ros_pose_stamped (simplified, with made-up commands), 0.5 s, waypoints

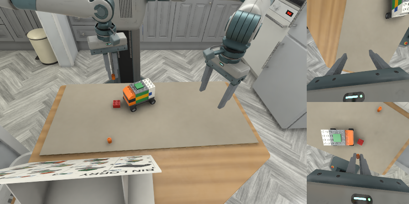R 506 -10 150, 0 -1 -100, 29 -96 1, 14. L 651 369 157, 0 0 -100, -90 -43 0, 90. Base. Camera 1064 92 594, -67 9 -74, 8 100 5
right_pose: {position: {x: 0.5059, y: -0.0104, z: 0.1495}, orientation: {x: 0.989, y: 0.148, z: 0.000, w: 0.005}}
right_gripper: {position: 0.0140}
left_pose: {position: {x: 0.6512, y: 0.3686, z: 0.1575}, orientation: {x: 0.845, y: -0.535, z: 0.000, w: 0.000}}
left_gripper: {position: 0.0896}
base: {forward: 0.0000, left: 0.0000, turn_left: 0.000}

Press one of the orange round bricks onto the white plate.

right_pose: {position: {x: 0.4943, y: 0.1173, z: 0.1415}, orientation: {x: 0.989, y: 0.149, z: 0.001, w: 0.000}}
right_gripper: {position: 0.0003}
left_pose: {position: {x: 0.6511, y: 0.3686, z: 0.1572}, orientation: {x: 0.845, y: -0.535, z: 0.000, w: 0.001}}
